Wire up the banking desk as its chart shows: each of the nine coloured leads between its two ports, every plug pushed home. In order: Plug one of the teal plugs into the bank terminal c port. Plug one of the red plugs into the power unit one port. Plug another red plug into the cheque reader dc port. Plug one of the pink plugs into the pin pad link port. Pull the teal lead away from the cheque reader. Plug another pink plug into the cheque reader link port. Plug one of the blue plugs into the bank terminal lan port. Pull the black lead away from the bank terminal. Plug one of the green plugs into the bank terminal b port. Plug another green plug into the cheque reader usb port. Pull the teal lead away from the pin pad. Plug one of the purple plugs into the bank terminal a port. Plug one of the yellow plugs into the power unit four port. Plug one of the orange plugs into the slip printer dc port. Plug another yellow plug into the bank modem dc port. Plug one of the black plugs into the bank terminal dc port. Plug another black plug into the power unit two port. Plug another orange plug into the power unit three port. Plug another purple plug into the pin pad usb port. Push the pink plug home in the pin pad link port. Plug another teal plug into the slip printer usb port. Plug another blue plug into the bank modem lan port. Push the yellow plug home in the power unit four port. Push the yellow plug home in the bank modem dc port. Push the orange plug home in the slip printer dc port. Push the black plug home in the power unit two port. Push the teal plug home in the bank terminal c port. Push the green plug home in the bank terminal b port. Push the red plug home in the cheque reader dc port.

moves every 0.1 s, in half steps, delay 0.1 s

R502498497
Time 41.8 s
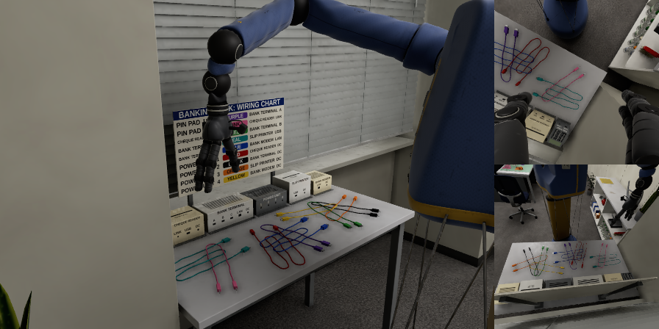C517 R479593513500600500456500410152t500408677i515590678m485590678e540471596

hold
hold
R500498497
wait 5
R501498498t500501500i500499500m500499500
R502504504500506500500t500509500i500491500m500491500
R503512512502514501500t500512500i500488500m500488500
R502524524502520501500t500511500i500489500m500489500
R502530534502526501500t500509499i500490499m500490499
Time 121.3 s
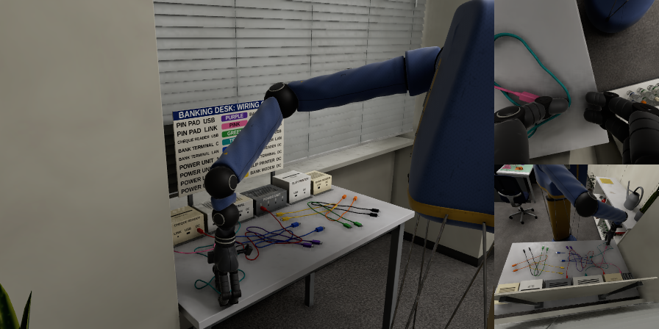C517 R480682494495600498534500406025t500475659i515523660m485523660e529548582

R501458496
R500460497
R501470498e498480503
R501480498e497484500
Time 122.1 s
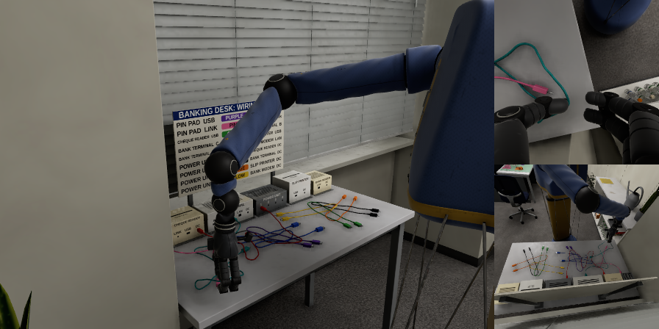C517 R480672494495600498534500406025t500475659i515523660m485523660e528541584

R499498502500494500500
R498498506500484500500
R496498512499470502500
R494498518499458502500
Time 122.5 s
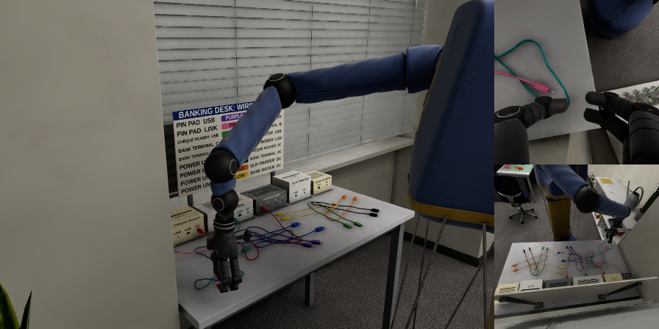C517 R480672495495600498542500409025t500475659i515523660m485523660e528540585

R492498524499448502500
R492498527499440502500e502470517
R490498530499436502500e502464517
R490496530498436503500e502466517
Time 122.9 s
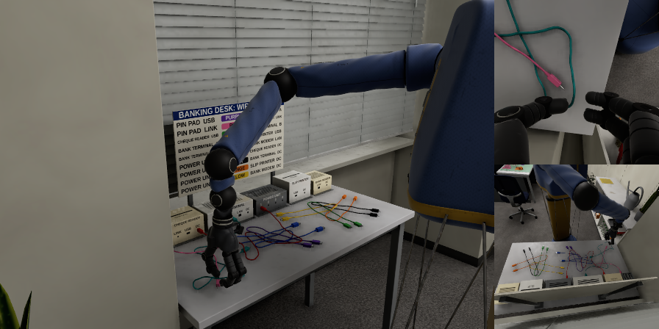C517 R478672501495600495575500433025t500475659i515523660m485523660e529535588

R490498530496436502500
R490498530497436500500
R490496527499440502500
R492496521499448502500
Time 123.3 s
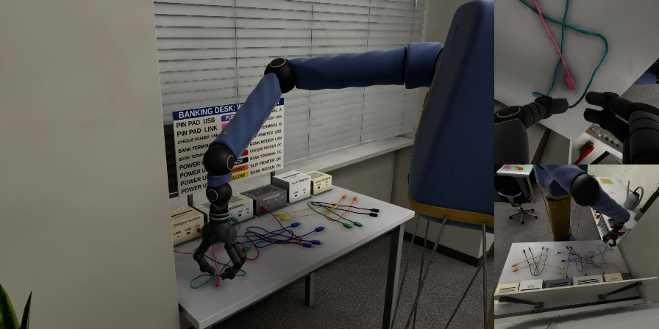C517 R475672508498600491597500475025t500476659i515523660m485523660e530528591

R494498518498458499500
R495498514498468499500
R497498508500478500500
R499498504500486500500e496492492
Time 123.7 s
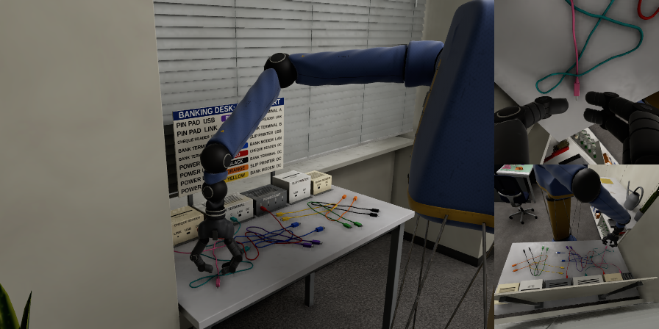C517 R474672512500599490600500504025t500476659i515523660m485523660e529523592

hold
R501498498
hold
hold
R501506496
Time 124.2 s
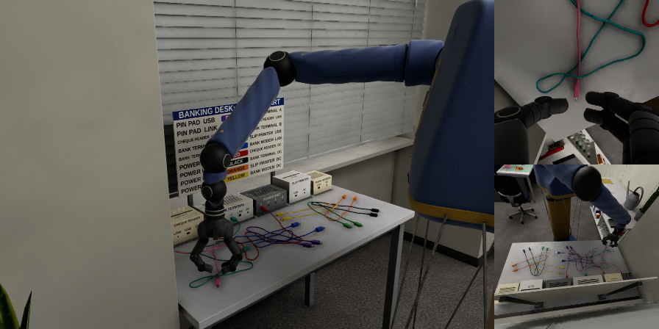C517 R474672512501599490600500508025t500476659i515523660m485523660e529522591

R502516494502500501500
R502530491504500501500
R502540491504498501500
R502538491
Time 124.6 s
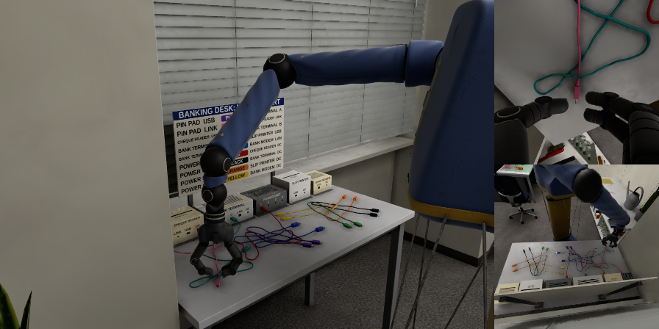C517 R474676512501600491600500508025t500476659i515523660m485523660e528524589

R502530494502500501500
R501522498
R501512498
R501504498
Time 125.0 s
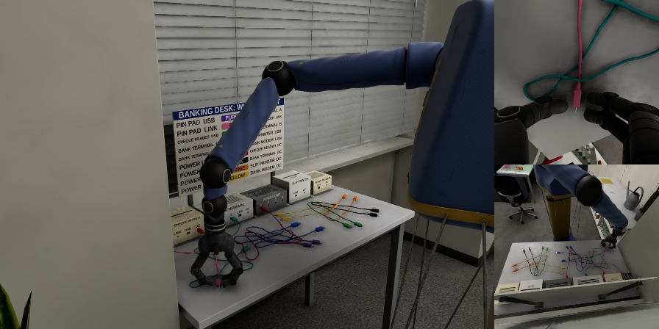C517 R474683511501600492600500509025t500476659i515523660m485523660e528530586

hold
hold
Rt500506500i500495500m500495500
hold
Ri500495500m500495500
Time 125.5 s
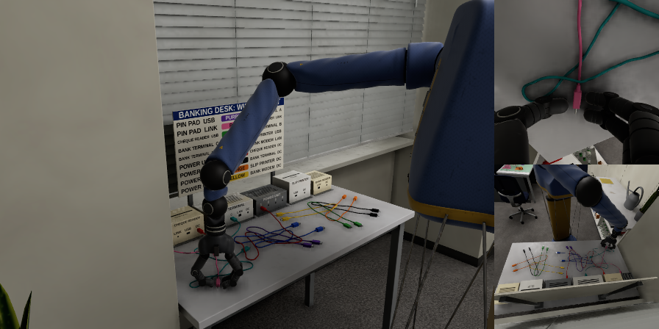C517 R474684511500600492600500509023t500476659i515522660m485522660e528530586

Rt500504500i500495500m500495500
Ri500495500m500495500
Rt500503500i500495500m500495500
Rt500503500i500495500m500495500
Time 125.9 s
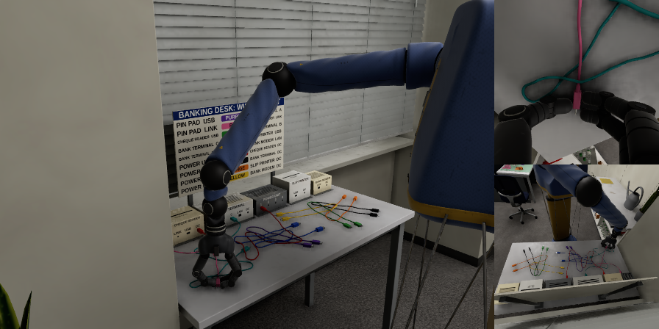C517 R474684511500600492600500509011t500483659i515516660m485516660e528530586

Rt500498500i500501500m500495500
Rm500498500
Rt500503498i500498499m500498499
Rt500506497i500495498m500497498
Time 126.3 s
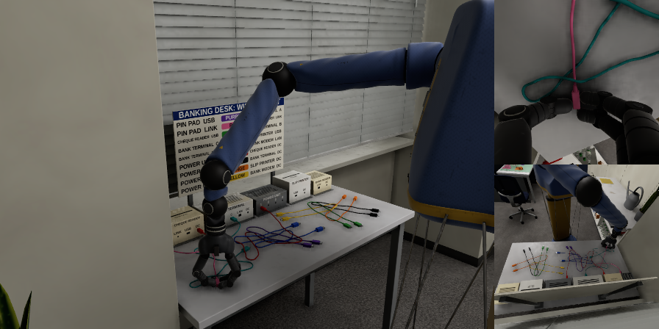C517 R474684511500600492600500509008t500482659i515514660m485511661e528530586

Rm500498498
R500498493t500503499i500497499
R501498486t500503498i500496498
R502498474t500504498m500497498
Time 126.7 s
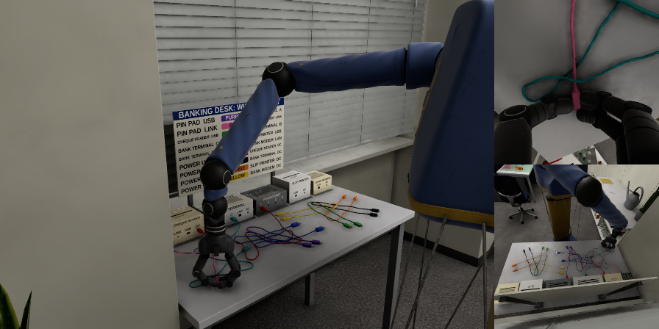C517 R474684511500600492600500509005t500484658i515513660m485511660e528531586

R504498465
R505498464t500505498i500495498
R503498472m500497499
R501498486t500502499i500497499m500498499
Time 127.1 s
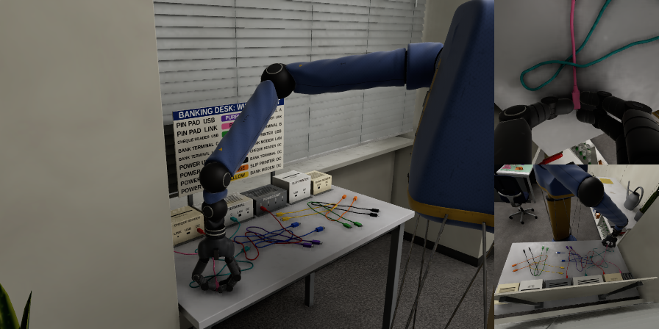C517 R475684505501600492600500509005t500484658i515513660m485511659e526532582

R500498493t500499500i500500499m500499500
Rt500498500i500502500m500501500
Rt500497500i500503500m500503500
Rt500496500i500504500m500505500
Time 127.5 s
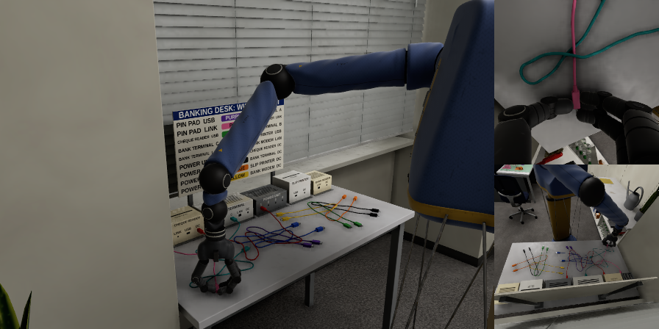C517 R475684503500600492600500509006t500483658i515514660m485511660e526532581

Rt500492500i500508500m500511500
Rt500494500
hold
hold
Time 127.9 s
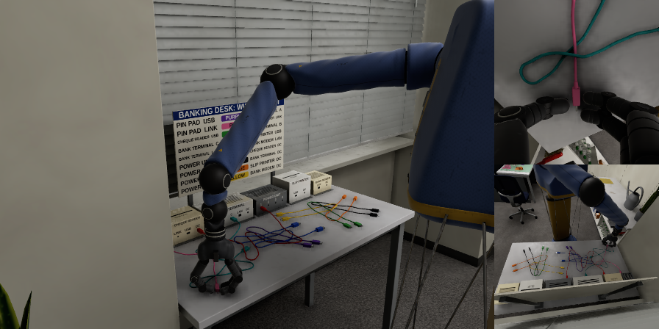C517 R475684503500600492600500509021t500476658i515520660m485519659e526532581

Ri500501500
Rm500501500
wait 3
R500496507504496501500
R498494513507492500500
R497494518510488500500e491482476
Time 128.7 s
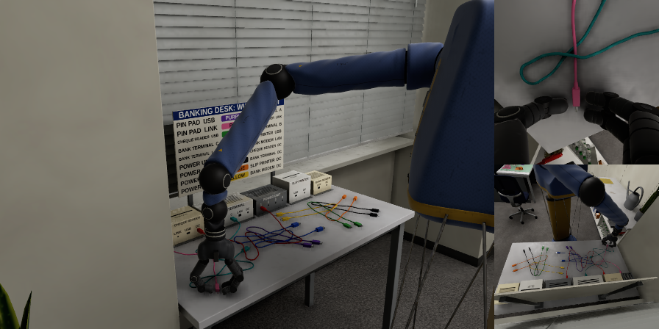C517 R474684504500600493599500510025t500475658i515523660m485523660e526531580

R497494520512488501500
R496492519509488502500e494492485
R498494516509490502500e498508493
R500500510e502518501
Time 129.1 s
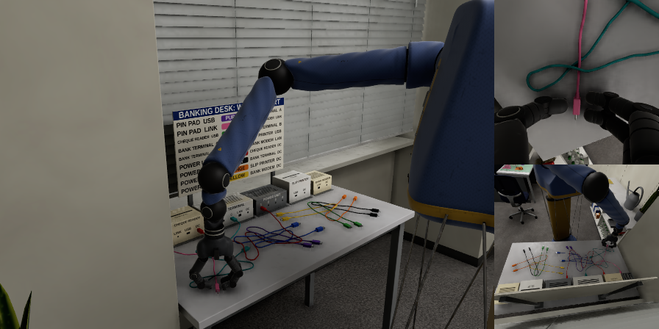C517 R473683508500600500598500519025t500475658i515523660m485523660e524527577

R500504503503498500500e503522502
Re503516502
hold
hold
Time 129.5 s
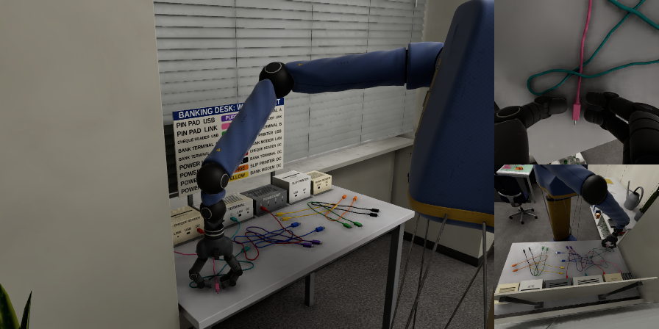C517 R473683510500600502598500521025t500475658i515523660m485523660e525530578

Rt500505500i500496500m500496500
Ri500495500
Rt500505500m500496500
Rt500503500i500495500m500496500
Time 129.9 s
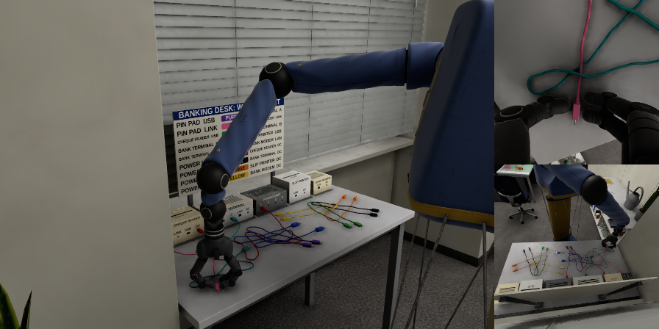C517 R473683510500600502598500521018t500479658i515519660m485520660e525530578

Rt500503500i500495500m500496500
Rt500503500i500495500m500496500
Rt500503500i500495500m500496500
Rt500504500i500495500m500496500
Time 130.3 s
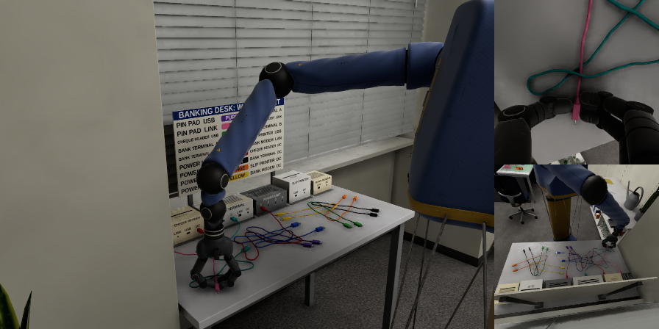C517 R473683510500600502598500521010t500483658i515514660m485516660e525530578

Rt500504500i500495500m500495500
Rt500499500i500495500m500501500
Rt500502499i500497499m500498499
Rt500509495i500493496m500493497
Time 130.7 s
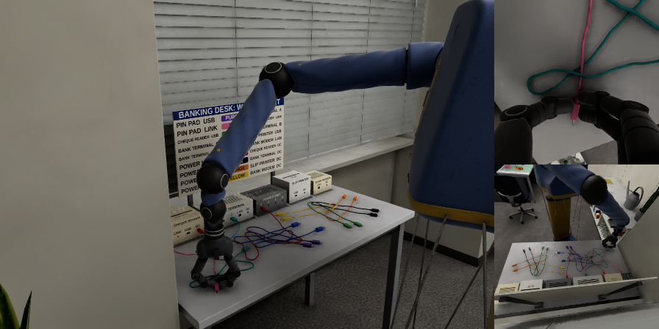C517 R473683510500600502598500521006t500484659i515510661m485514660e525530578

Rt500515492i500490493m500488494
Rt500515491i500488492m500487493
Rt500515491
hold
